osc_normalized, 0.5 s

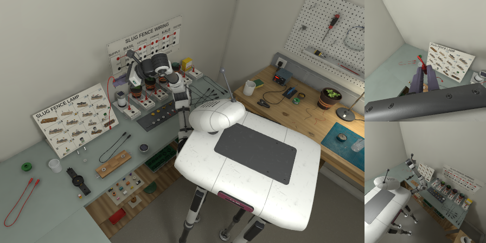R 625 18 1447, 75 37 -54, 44 -90 0, 10. Base. Camera 51 642 2166, 24 -61 -76, -88 -46 9

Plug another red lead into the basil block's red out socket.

[0.014, -0.113, 0.021, 0.000, 0.000, 0.000, 1.00, 0.000, 0.000, 0.000]
